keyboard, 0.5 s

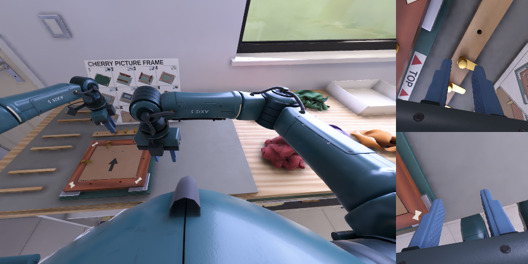R -106 376 228, 0 100 0, 100 0 -3, 46. L -396 443 428, -1 100 -1, -32 0 95, 27. Base. Head -4 48. Camera 1320, 0 74 67, 100 0 0

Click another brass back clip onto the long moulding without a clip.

L> f8 s1 x4
